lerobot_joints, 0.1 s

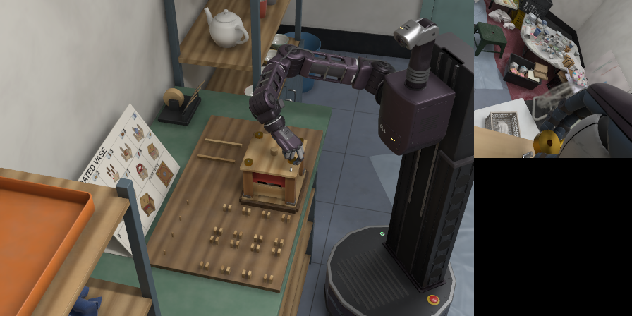R joints 107 26 -98 80 140 -77 -68, 466 -1 225, -2 0 -100, -48 88 1, 19, tips 12 23 104, 20 54 105, 5 55 105, -8 36 47, -18 35 42. Torso joints 615. Base. Camera 1088 1230 1468, -25 -70 -67, -93 37 -4
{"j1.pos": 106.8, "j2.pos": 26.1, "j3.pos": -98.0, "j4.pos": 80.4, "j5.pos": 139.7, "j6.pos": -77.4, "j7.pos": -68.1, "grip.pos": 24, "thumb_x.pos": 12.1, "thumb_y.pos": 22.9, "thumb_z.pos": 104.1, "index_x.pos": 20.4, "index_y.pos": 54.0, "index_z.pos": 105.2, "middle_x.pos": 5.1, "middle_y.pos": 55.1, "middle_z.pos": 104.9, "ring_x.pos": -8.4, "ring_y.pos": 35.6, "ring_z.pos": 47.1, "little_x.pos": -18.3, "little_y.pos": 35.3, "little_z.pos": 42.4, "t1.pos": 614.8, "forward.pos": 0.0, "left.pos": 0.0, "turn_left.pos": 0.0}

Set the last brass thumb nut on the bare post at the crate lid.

{"j1.pos": 106.0, "j2.pos": 26.2, "j3.pos": -98.1, "j4.pos": 80.7, "j5.pos": 139.2, "j6.pos": -76.8, "j7.pos": -68.4, "grip.pos": 5, "thumb_x.pos": 13.4, "thumb_y.pos": 36.3, "thumb_z.pos": 100.6, "index_x.pos": 19.1, "index_y.pos": 46.5, "index_z.pos": 102.6, "middle_x.pos": 4.9, "middle_y.pos": 48.3, "middle_z.pos": 102.2, "ring_x.pos": -8.9, "ring_y.pos": 35.0, "ring_z.pos": 47.0, "little_x.pos": -18.0, "little_y.pos": 35.4, "little_z.pos": 42.2, "t1.pos": 614.8, "forward.pos": 0.1, "left.pos": 0.1, "turn_left.pos": 0.0}
